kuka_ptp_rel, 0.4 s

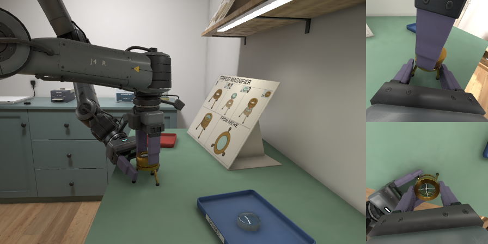R joints 3 5 -19 87 -71 -84 -104, 353 -102 74, 0 0 -100, 24 -97 0, 59. L joints 25 16 -104 61 27 10 -137, 348 -91 28, 43 -83 -37, -89 -46 0, 65. Torso joints 678. Base. Camera 218 -729 317, 34 91 -23, 94 -34 2

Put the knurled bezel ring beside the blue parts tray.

R: PTP_REL {A1 2.17, A2 1.46, A3 -2.41, A4 -1.19, A5 -4.73, A6 1.96, A7 -37.51}
R: GRIP(47.0)
L: PTP_REL {A1 0.00, A2 -0.03, A3 0.01, A4 -0.05, A5 -0.01, A6 0.02, A7 0.01}
L: GRIP(54.0)
